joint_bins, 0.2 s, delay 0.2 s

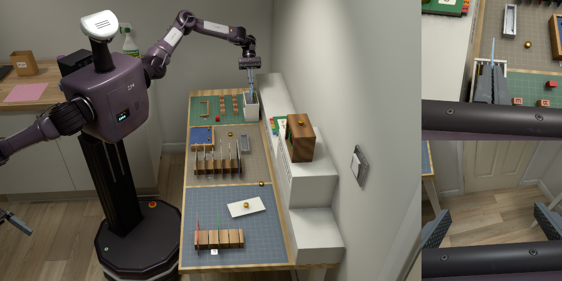R joints 117 137 -82 100 -74 29 -145, 288 -618 1080, 87 15 -46, 30 -92 25, 110. L joints 19 114 -59 69 -24 80 -138, 337 633 999, 44 -60 -67, -81 -58 0, 1. Torso joints 688. Base. Camera 1110 -780 1879, -47 63 -61, 82 56 -5

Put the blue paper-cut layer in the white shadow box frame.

128 128 128 128 128 128 128 255 129 119 122 124 133 123 126 0 128 128 128 128
